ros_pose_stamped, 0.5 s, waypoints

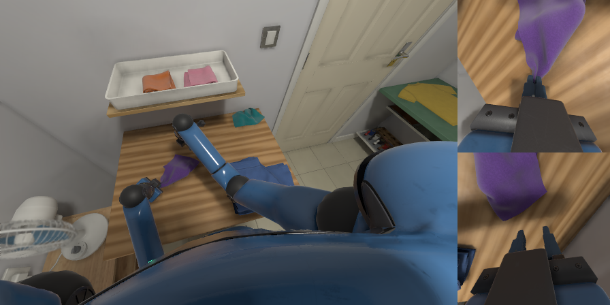R 596 66 874, 29 10 -95, 74 61 29, 38. L 437 243 816, 50 0 -87, -71 -57 -41, 4. Base. Camera 98 -18 1505, 53 -14 -84, -26 -97 0
right_pose: {position: {x: 0.5961, y: 0.0659, z: 0.8736}, orientation: {x: 0.431, y: 0.889, z: 0.107, w: 0.110}}
right_gripper: {position: 0.0376}
left_pose: {position: {x: 0.4369, y: 0.2427, z: 0.8162}, orientation: {x: -0.855, y: 0.449, z: -0.229, w: 0.119}}
left_gripper: {position: 0.0044}
base: {forward: 0.0000, left: 0.0000, turn_left: 0.000}

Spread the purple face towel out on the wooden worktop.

right_pose: {position: {x: 0.6066, y: 0.1271, z: 0.8396}, orientation: {x: 0.277, y: 0.955, z: 0.075, w: 0.077}}
left_pose: {position: {x: 0.4354, y: 0.2438, z: 0.8087}, orientation: {x: -0.865, y: 0.429, z: -0.233, w: 0.116}}
left_gripper: {position: 0.0020}
base: {forward: -0.0001, left: 0.0001, turn_left: 0.000}
